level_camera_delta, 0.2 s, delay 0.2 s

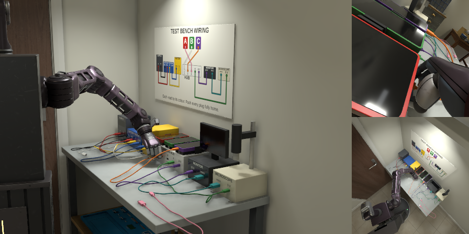R -75 495 1646, 19 98 8, 43 -1 -90, 3, tips 12 28 90, 15 50 91, 6 38 52, -8 36 47, -18 35 43. Base. Camera 523, 0 19 98, 100 0 0

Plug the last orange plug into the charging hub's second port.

R506500503500500500497t508522485i505478483m500500501r500500500l500500500 B500500500
